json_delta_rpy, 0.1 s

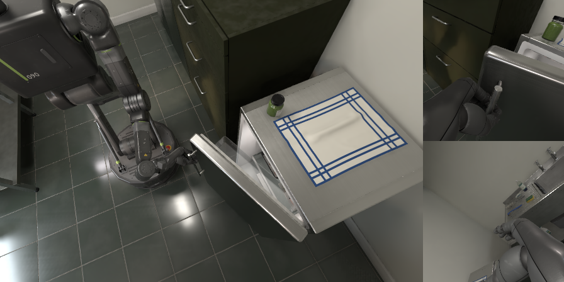R 414 -94 1370, 19 98 -5, 98 -19 -7, 96, tips 15 -12 123, 21 106 124, 4 106 125, -13 107 122, -28 104 102. L 444 344 745, 43 65 -63, 83 -56 -1, 0, tips 14 -45 122, 21 -50 125, 4 -49 125, -12 -58 121, -28 -49 109. Camera 765 356 1587, -41 10 -91, 39 92 -8

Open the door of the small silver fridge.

{"left": {"position": {"x": -0.1, "y": 0.3, "z": 1.0}, "thumb": {"thumb_x": -3.2, "thumb_y": 13.0, "thumb_z": 9.3}, "index": {"index_x": 0.3, "index_y": -10.3, "index_z": 6.8}, "middle": {"middle_x": -0.1, "middle_y": -4.5, "middle_z": 2.8}, "ring": {"ring_x": -0.1, "ring_y": -2.2, "ring_z": 0.3}}}
